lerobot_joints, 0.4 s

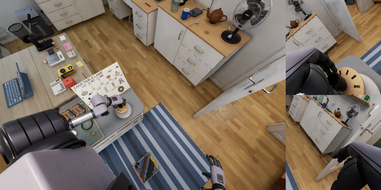R joints -20 30 97 59 -31 -36, 387 -375 157, 21 12 -97, 91 34 23, 96, tips 15 -12 123, 26 106 124, 5 106 125, -16 106 122, -40 102 103. L joints -40 28 117 26 -38 -5, 260 350 178, -2 -1 -100, -96 27 1, 43, tips 15 -17 124, 23 -75 125, 5 -76 125, -11 -40 66, -27 -37 59. Torso joints 639. Base. Head 44 67. Camera 202 40 1008, 28 27 -92, 69 -72 0
{"right_j1.pos": -19.9, "right_j2.pos": 30.4, "right_j3.pos": 96.9, "right_j4.pos": 59.4, "right_j5.pos": -30.6, "right_j6.pos": -36.0, "right_grip.pos": 100, "right_thumb_x.pos": 15.0, "right_thumb_y.pos": -12.1, "right_thumb_z.pos": 123.0, "right_index_x.pos": 25.9, "right_index_y.pos": 105.5, "right_index_z.pos": 124.4, "right_middle_x.pos": 5.0, "right_middle_y.pos": 106.4, "right_middle_z.pos": 125.3, "right_ring_x.pos": -16.1, "right_ring_y.pos": 106.3, "right_ring_z.pos": 121.7, "right_little_x.pos": -39.7, "right_little_y.pos": 102.1, "right_little_z.pos": 103.2, "left_j1.pos": -39.8, "left_j2.pos": 28.2, "left_j3.pos": 116.5, "left_j4.pos": 25.8, "left_j5.pos": -38.2, "left_j6.pos": -5.1, "left_grip.pos": 45, "left_thumb_x.pos": 14.6, "left_thumb_y.pos": -17.3, "left_thumb_z.pos": 124.3, "left_index_x.pos": 23.0, "left_index_y.pos": -75.3, "left_index_z.pos": 125.1, "left_middle_x.pos": 5.0, "left_middle_y.pos": -75.6, "left_middle_z.pos": 125.2, "left_ring_x.pos": -11.3, "left_ring_y.pos": -39.8, "left_ring_z.pos": 65.7, "left_little_x.pos": -27.0, "left_little_y.pos": -37.5, "left_little_z.pos": 59.1, "t1.pos": 638.8, "forward.pos": 0.0, "left.pos": 0.0, "turn_left.pos": 0.0, "pan.pos": 44.0, "tilt.pos": 67.1}

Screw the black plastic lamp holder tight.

{"right_j1.pos": -19.8, "right_j2.pos": 30.3, "right_j3.pos": 96.9, "right_j4.pos": 59.2, "right_j5.pos": -30.7, "right_j6.pos": -36.0, "right_grip.pos": 100, "right_thumb_x.pos": 15.0, "right_thumb_y.pos": -12.0, "right_thumb_z.pos": 123.1, "right_index_x.pos": 25.9, "right_index_y.pos": 105.4, "right_index_z.pos": 124.4, "right_middle_x.pos": 5.0, "right_middle_y.pos": 106.3, "right_middle_z.pos": 125.3, "right_ring_x.pos": -16.1, "right_ring_y.pos": 106.2, "right_ring_z.pos": 121.8, "right_little_x.pos": -39.7, "right_little_y.pos": 102.0, "right_little_z.pos": 103.2, "left_j1.pos": -35.0, "left_j2.pos": 4.8, "left_j3.pos": 112.2, "left_j4.pos": -25.1, "left_j5.pos": -51.1, "left_j6.pos": 52.5, "left_grip.pos": 45, "left_thumb_x.pos": 14.6, "left_thumb_y.pos": -17.0, "left_thumb_z.pos": 124.1, "left_index_x.pos": 22.6, "left_index_y.pos": -75.4, "left_index_z.pos": 125.1, "left_middle_x.pos": 5.0, "left_middle_y.pos": -75.6, "left_middle_z.pos": 125.2, "left_ring_x.pos": -11.4, "left_ring_y.pos": -40.2, "left_ring_z.pos": 65.5, "left_little_x.pos": -27.3, "left_little_y.pos": -37.3, "left_little_z.pos": 58.9, "t1.pos": 638.8, "forward.pos": 0.2, "left.pos": 0.0, "turn_left.pos": 0.0, "pan.pos": 44.0, "tilt.pos": 67.1}
